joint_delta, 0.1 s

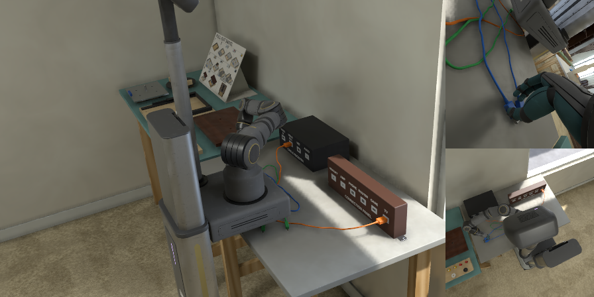R joints -33 87 69 59 -46 97 -136, 213 403 31, -6 6 -100, -74 -67 0, 22, tips 13 23 104, 20 58 105, 5 58 105. Torso joints 573. Base. Camera -466 -1385 1080, 28 84 -46, 92 -38 -12

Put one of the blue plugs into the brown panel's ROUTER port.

R495514491491494488491498t500500500i500499500m500499500 B500500500
